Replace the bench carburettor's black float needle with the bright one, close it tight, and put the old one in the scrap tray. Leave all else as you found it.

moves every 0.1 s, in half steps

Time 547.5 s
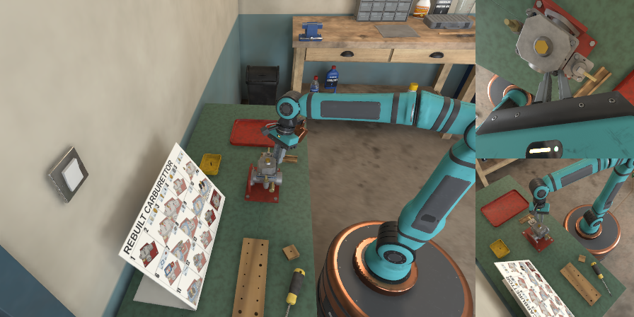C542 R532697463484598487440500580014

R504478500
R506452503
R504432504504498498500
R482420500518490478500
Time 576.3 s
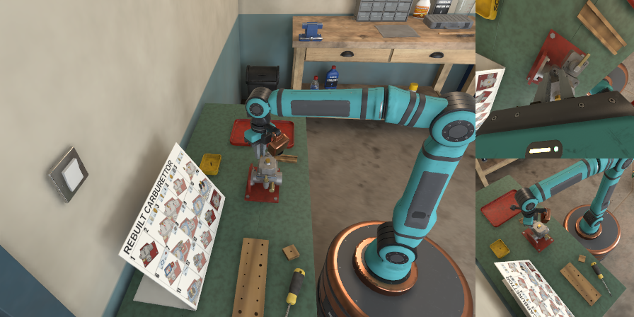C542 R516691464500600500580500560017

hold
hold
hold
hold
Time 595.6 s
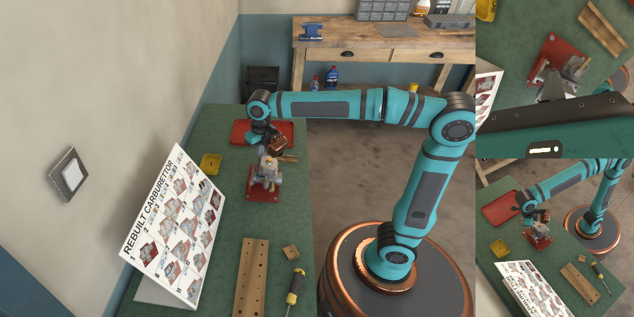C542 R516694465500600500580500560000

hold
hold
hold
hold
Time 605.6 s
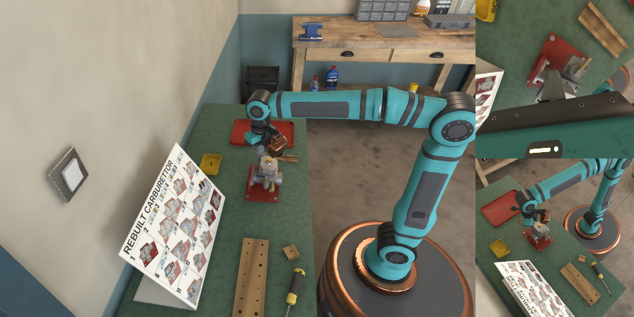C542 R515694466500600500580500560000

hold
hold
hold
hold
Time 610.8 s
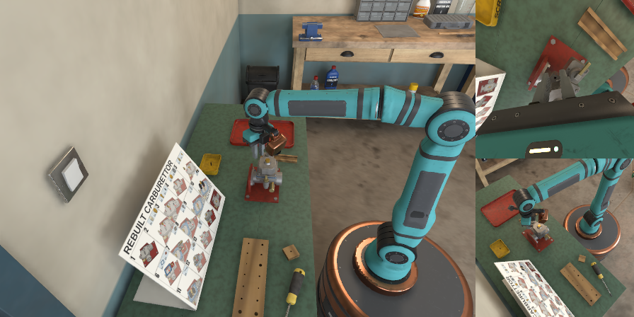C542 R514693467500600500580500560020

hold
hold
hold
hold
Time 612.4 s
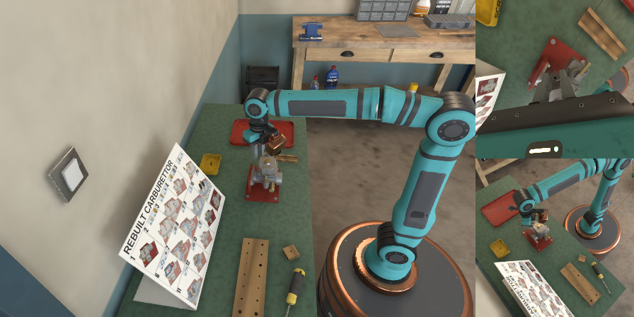C542 R514693467500600500580500560020

hold
hold
hold
hold
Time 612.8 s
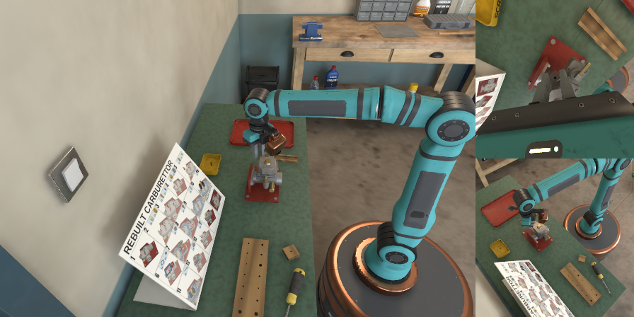C542 R514693467500600500580500560020

hold
hold
hold
hold
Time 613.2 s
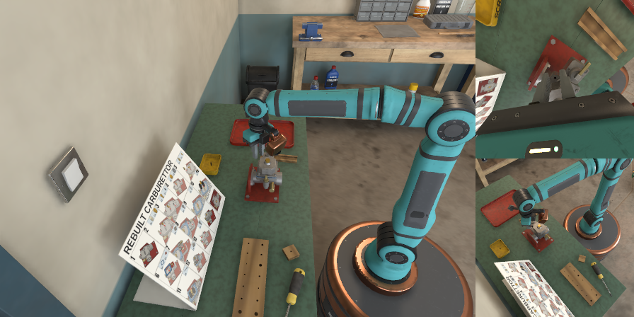C542 R514693467500600500580500560020

hold
hold
hold
hold
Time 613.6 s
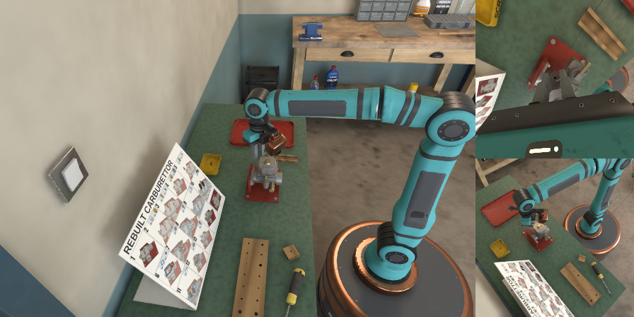C542 R514693467500600500580500560020

hold
hold
hold
hold
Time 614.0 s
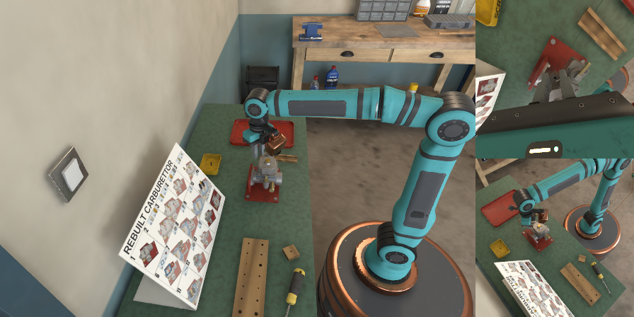C542 R514693467500600500580500560020

hold
hold
hold
hold
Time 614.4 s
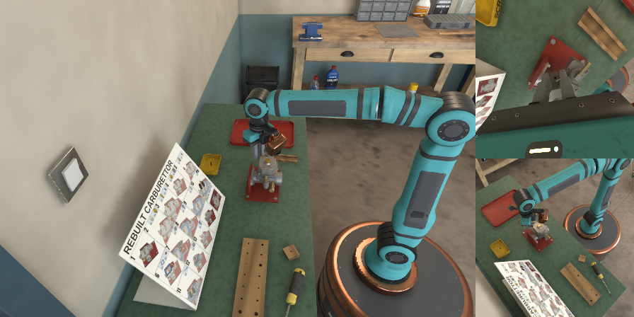C542 R514693467500600500580500560020

hold
hold
hold
hold
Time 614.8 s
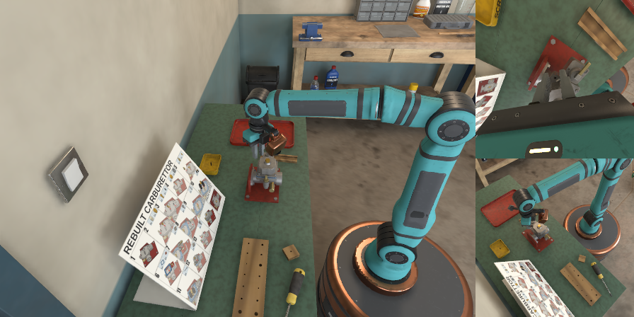C542 R514693467500600500580500560020

hold
hold
hold
hold
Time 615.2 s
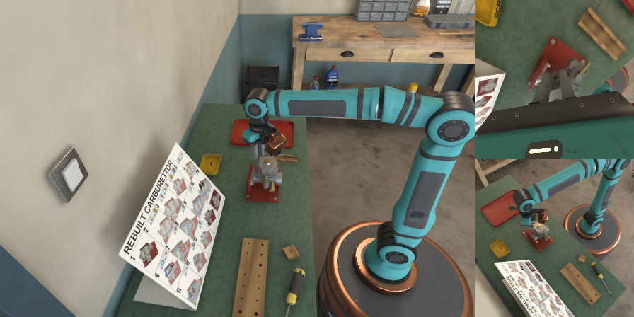C542 R514693467500600500580500560020

R502482500
R504466498500504500500
R507460489504522502500
R510468481509542505500
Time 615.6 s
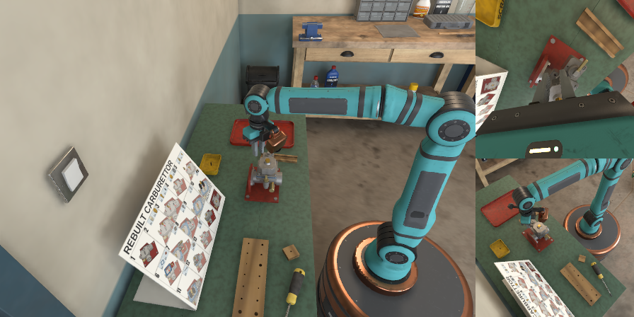C542 R514689467500600500582500558020

R513478472515562506500
R517484470517570508520
R515490472517564506500
R512494481512548503500
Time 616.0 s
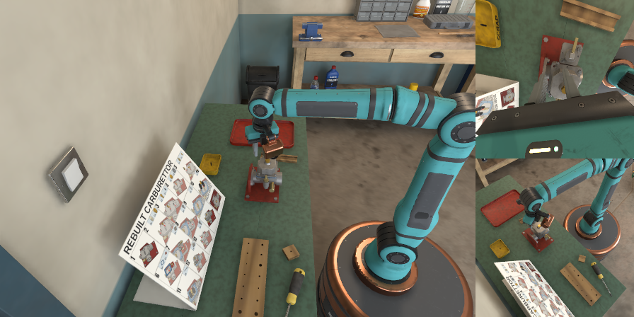C542 R517686462498599510597500523040

R507494489506528501500
hold
hold
hold
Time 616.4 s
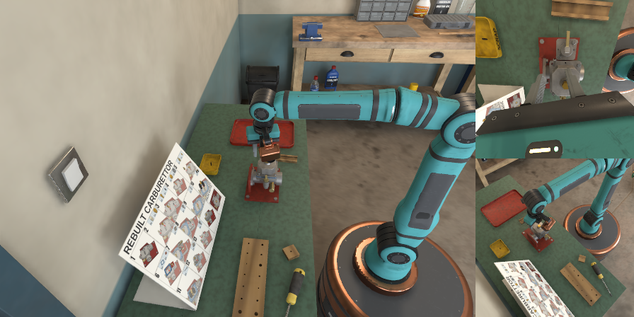C542 R517686461499599513599500510040

hold
hold
hold
hold
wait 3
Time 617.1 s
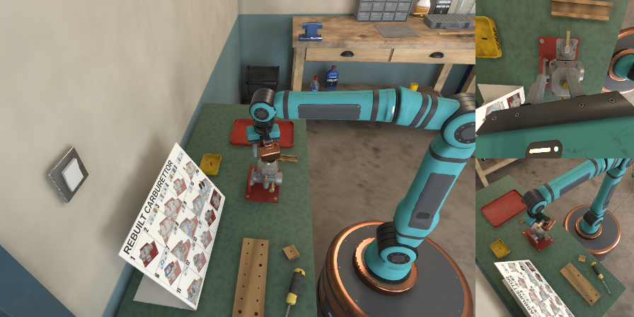C542 R517686461499599513599500511040

hold
hold
hold
hold
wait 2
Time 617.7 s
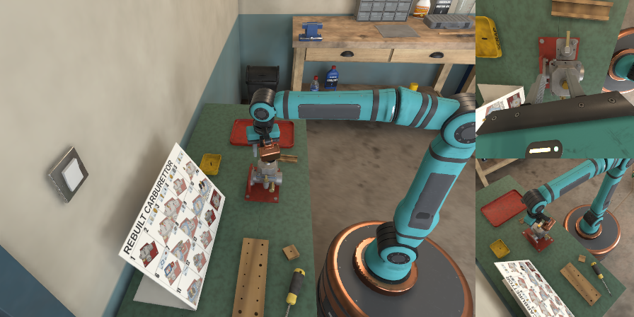C542 R517686461499599513599500511040

hold
hold
hold
hold
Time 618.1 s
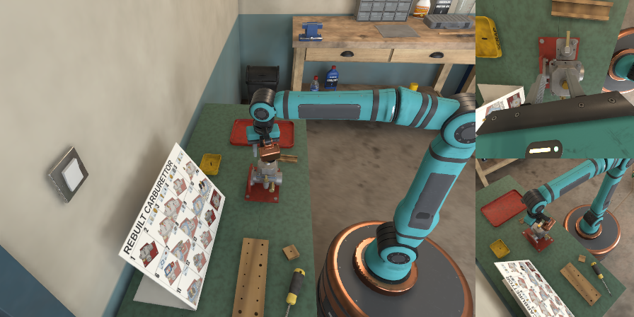C542 R517686461499599513599500511040

hold
hold
hold
hold
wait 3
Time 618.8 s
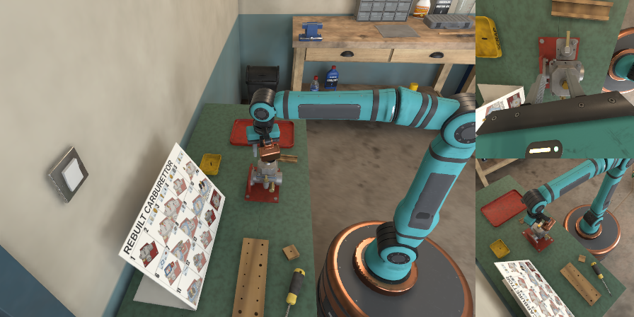C542 R517686461499599513599500511040

hold
hold
hold
hold
hold
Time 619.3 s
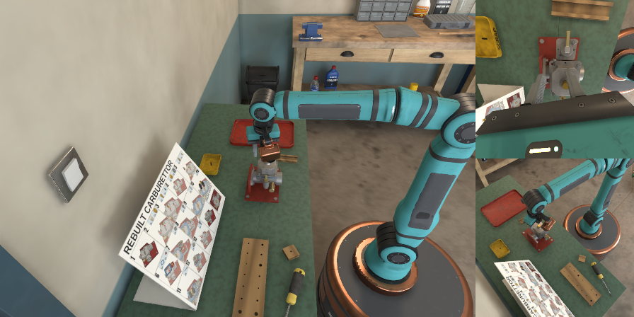C542 R517686461499599513599500511040

hold
hold
hold
hold
hold
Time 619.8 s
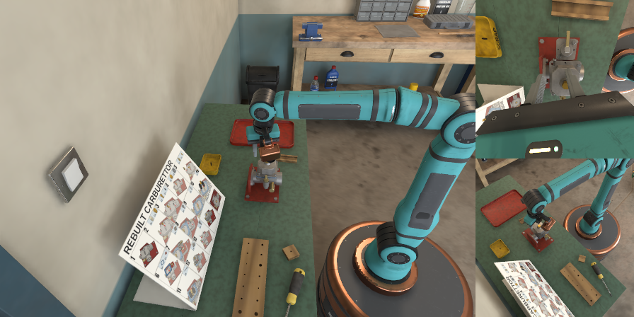C542 R517686461499599513599500511040

hold
hold
hold
hold
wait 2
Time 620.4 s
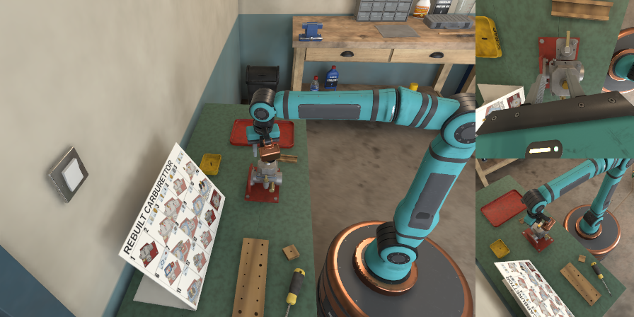C542 R517686461499599513599500511040

hold
hold
hold
hold
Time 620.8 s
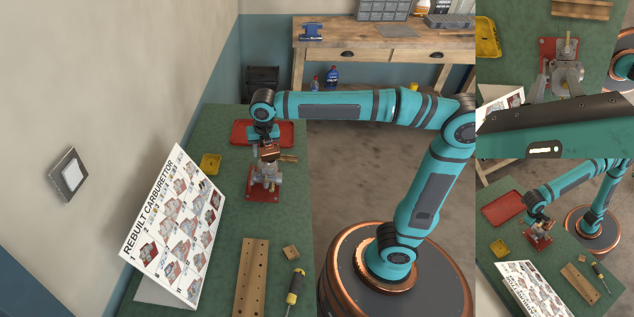C542 R517686461499599513599500511040

hold
hold
hold
hold
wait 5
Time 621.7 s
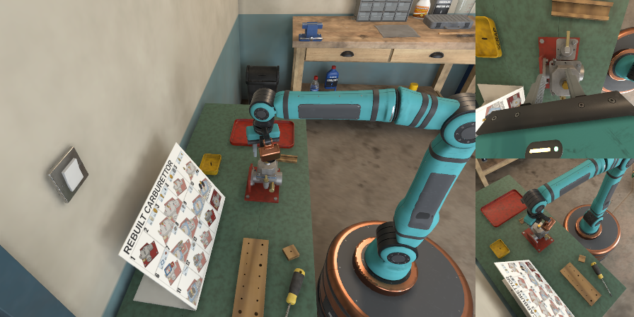C542 R517686461499599513599500511040

hold
hold
hold
hold
hold
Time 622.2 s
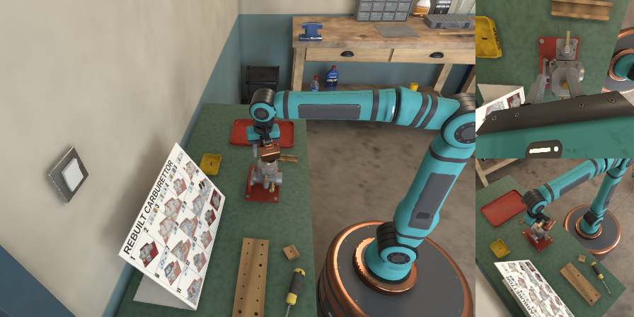C542 R517686461499599513599500511040

hold
hold
hold
hold
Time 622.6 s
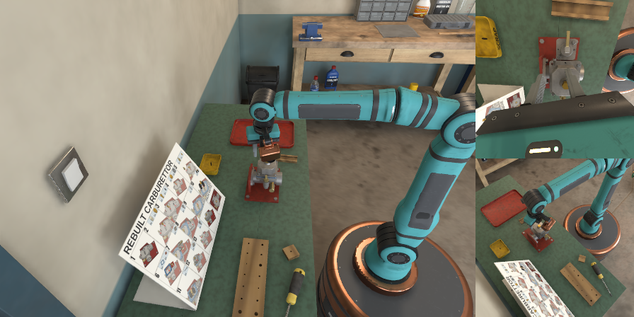C542 R517686461499599513599500511040

hold
hold
hold
hold
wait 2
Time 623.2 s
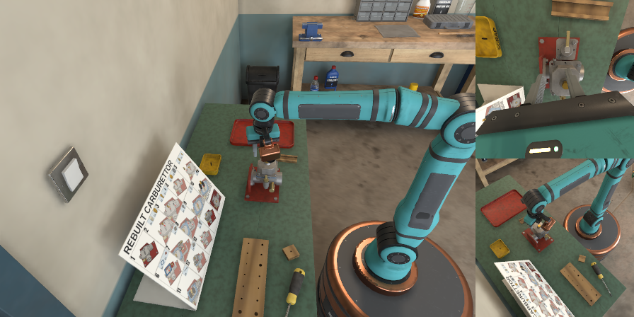C542 R517686461499599513599500511040

hold
hold
hold
hold
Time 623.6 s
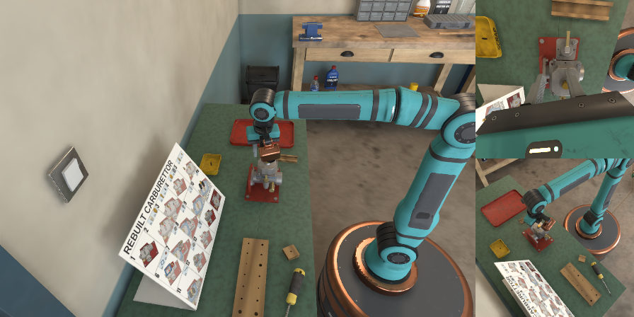C542 R517686461499599513599500511040

hold
hold
hold
hold
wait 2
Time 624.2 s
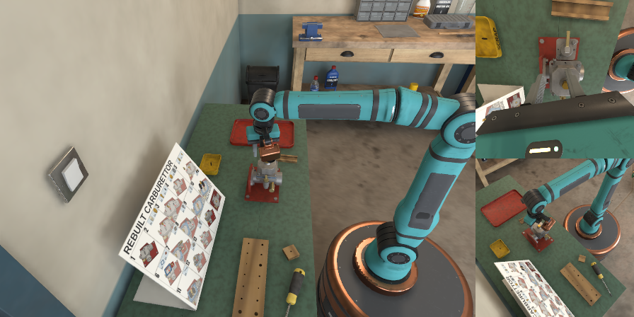C542 R517686461499599513599500511040

hold
hold
hold
hold
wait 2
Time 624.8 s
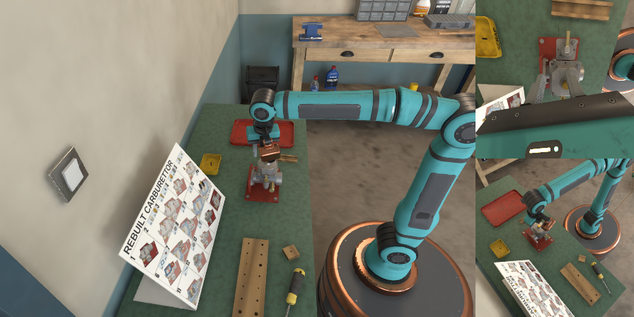C542 R517686461499599513599500511040

hold
hold
hold
hold
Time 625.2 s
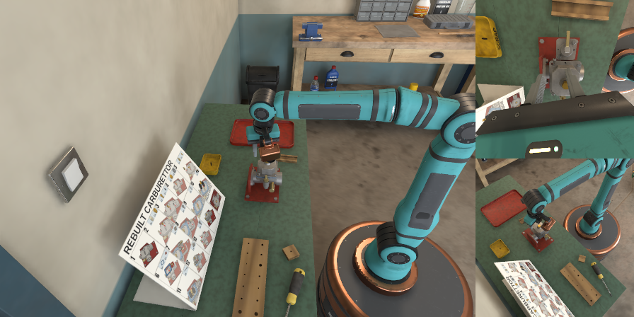C542 R517686461499599513599500511040

hold
hold
hold
hold
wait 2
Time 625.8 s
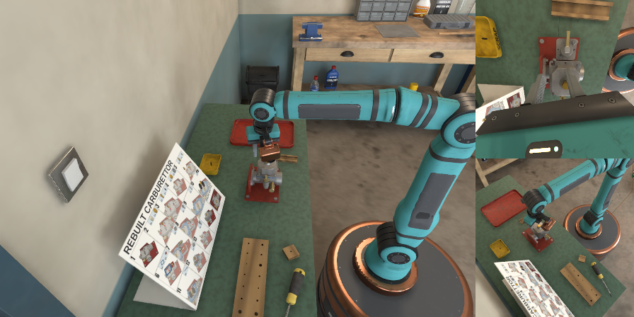C542 R517686461499599513599500511040

hold
hold
hold
hold
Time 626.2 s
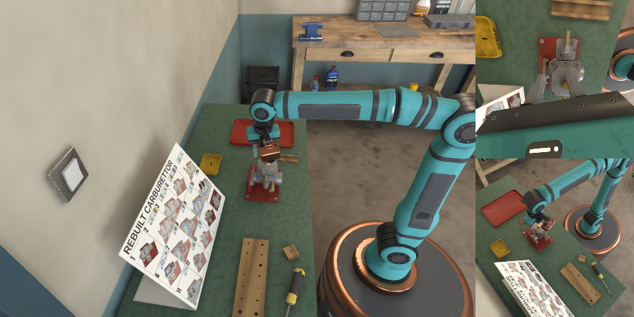C542 R517686461499599513599500511040

hold
hold
hold
hold
hold
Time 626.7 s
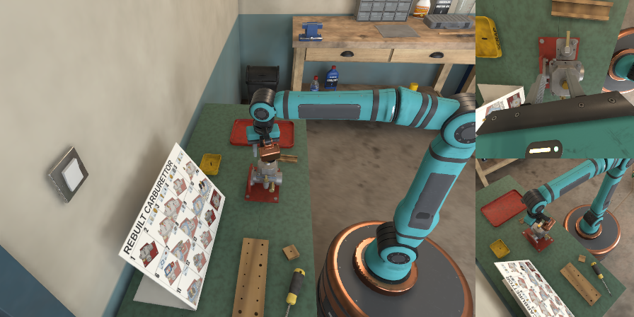C542 R517686461499599513599500511040

hold
hold
hold
hold
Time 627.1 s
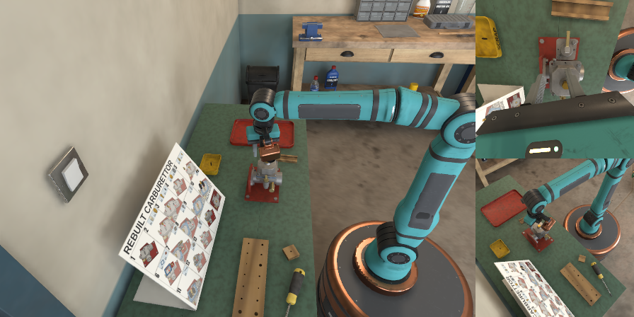C542 R517686461499599513599500511040

hold
hold
hold
hold
hold
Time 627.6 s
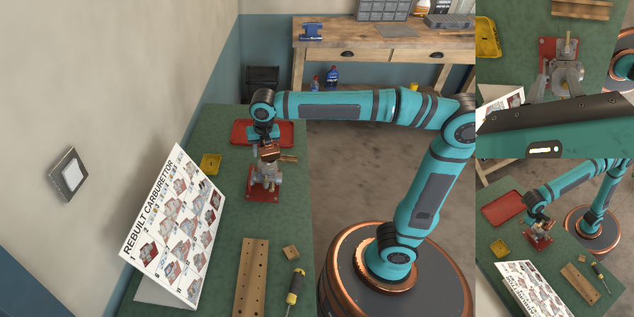C542 R517686461499599513599500511040

hold
hold
hold
hold
hold
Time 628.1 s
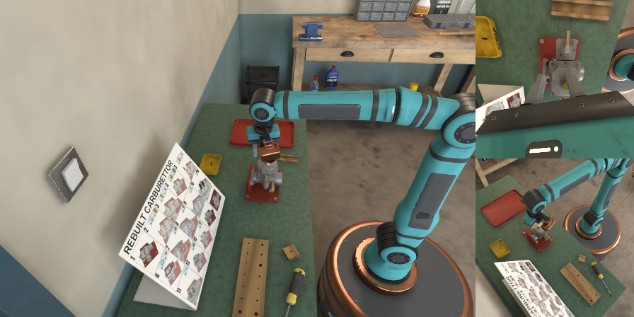C542 R517686461499599513599500511040

hold
hold
hold
hold
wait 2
